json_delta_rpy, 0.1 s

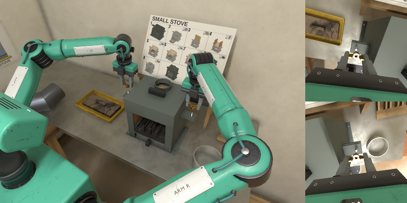R 638 -255 1017, 0 0 -100, 8 -100 0, 39. L 611 86 1015, 0 1 -100, 9 -100 -1, 39. Camera 38 -425 1581, 63 40 -67, 53 -85 -1

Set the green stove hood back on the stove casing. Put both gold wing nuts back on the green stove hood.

{"right": {"position": {"x": 1.2, "y": -0.3, "z": -5.8}, "grip": 0.27}, "left": {"position": {"x": 0.5, "y": 0.3, "z": -6.0}, "grip": 0.26}}
